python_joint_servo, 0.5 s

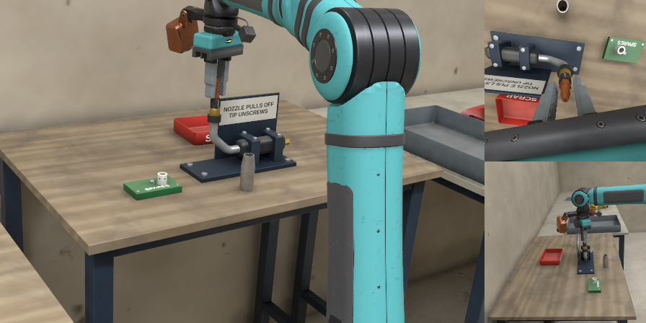R joints 16 9 83 0 88 -33, 724 -187 1022, 0 1 -100, -30 95 1, 25. Camera -413 630 1392, 73 -58 -35, -60 -80 7
arm.servo_j([0.276, 0.155, 1.445, 0.006, 1.540, -0.580])
arm.gripper.move(0.025)

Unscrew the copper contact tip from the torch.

arm.servo_j([0.275, 0.154, 1.446, 0.001, 1.538, 0.669])
